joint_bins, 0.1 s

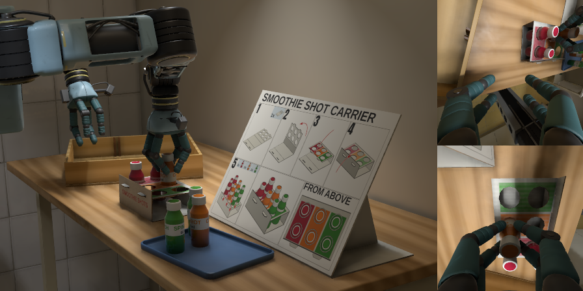R joints 94 9 -109 83 -84 73 72, 461 18 93, 0 0 -100, -100 -1 0, 10, tips 19 -13 130, 19 13 131, -19 14 130, -19 -13 130. L joints 100 89 -111 129 -74 64 -55, 354 231 145, 1 -47 -88, 1 -88 47, 47, tips 19 31 131, 19 -32 131, -19 -31 132, -19 31 131. Torso joints 803. Base. Camera -201 -1397 471, 48 85 -21, 87 -49 -3

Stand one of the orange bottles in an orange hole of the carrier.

126 127 127 127 127 127 128 0 128 128 128 128 128 128 128 128 128 128 128 128 128 128 128 128 128 128 128 107 128 128 128 128 128 128 128 128 128 128 128 128 128 128 128 128
